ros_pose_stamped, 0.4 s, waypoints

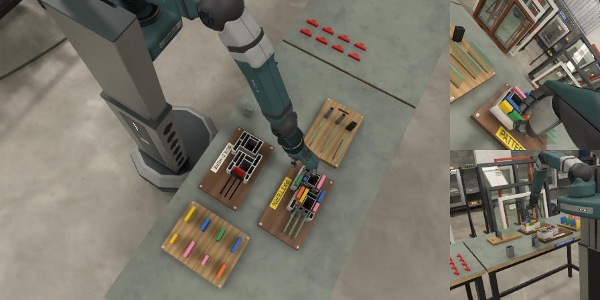R -21 -665 983, -11 0 -99, 1 -100 0, 21, tips 15 29 125, 21 65 125, 4 65 126. Base. Camera -407 -588 1960, 29 17 -94, 54 -84 2
pose: {position: {x: -0.0206, y: -0.6646, z: 0.9832}, orientation: {x: 0.999, y: 0.003, z: -0.053, w: 0.001}}
gripper: {position: 0.0208}
thumb: {thumb_x: 0.0149, thumb_y: 0.0287, thumb_z: 0.1245}
index: {index_x: 0.0210, index_y: 0.0645, index_z: 0.1252}
middle: {middle_x: 0.0041, middle_y: 0.0645, middle_z: 0.1256}
base: {forward: 0.0000, left: 0.0000, turn_left: 0.000}

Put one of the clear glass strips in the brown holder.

pose: {position: {x: -0.0200, y: -0.6648, z: 0.9831}, orientation: {x: 0.999, y: 0.004, z: -0.053, w: 0.001}}
gripper: {position: 0.0209}
thumb: {thumb_x: 0.0150, thumb_y: 0.0286, thumb_z: 0.1246}
index: {index_x: 0.0209, index_y: 0.0647, index_z: 0.1252}
base: {forward: 0.1131, left: -0.0001, turn_left: -0.003}
